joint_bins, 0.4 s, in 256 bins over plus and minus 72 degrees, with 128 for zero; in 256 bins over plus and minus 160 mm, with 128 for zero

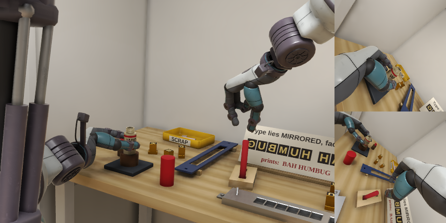R joints 113 43 -141 116 18 -17 62, 598 -114 158, 25 -3 -97, 45 89 9, 16, tips 21 32 153, 23 83 155, 9 55 93. L joints -20 0 -1 116 -41 -9 125, 510 181 77, 83 -53 -17, -53 -85 1, 47, tips 21 -24 153, 30 -92 155, 6 -91 154. Torso joints 569. Base. Camera -330 -309 366, 90 40 -20, 41 -91 5

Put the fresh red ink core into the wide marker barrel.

136 132 123 134 155 132 88 35 128 128 128 128 128 128 128 128 128 128 128 128 128 128 128 128 100 128 128 128 128 128 128 128 128 128 127 128 128 128
